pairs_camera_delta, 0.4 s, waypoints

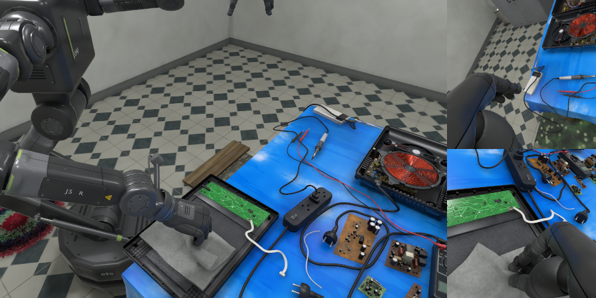R -69 199 723, -1 63 78, 100 3 0, 0, tips 15 36 126, 23 51 126, 4 52 126, -12 47 122, -28 49 109. L 79 -411 856, 0 77 63, -99 6 -8, 96, tips 15 12 123, 21 -106 124, 4 -106 125, -13 -107 122, -28 -104 102. Camera 667, 0 -78 -63

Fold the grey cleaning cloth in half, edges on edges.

R: position x=-6 y=+0 z=-3 rotation rx=+1.0 ry=-5.8 rz=-2.0 thumb thumb_x=+2 thumb_y=+25 thumb_z=-9 index index_x=-3 index_y=-12 index_z=-4 middle middle_x=+1 middle_y=-6 middle_z=-3 ring ring_x=+0 ring_y=+0 ring_z=+0 little little_x=+0 little_y=+0 little_z=+0 | L: position x=-1 y=+0 z=+0 rotation rx=-0.1 ry=+0.1 rz=-0.2
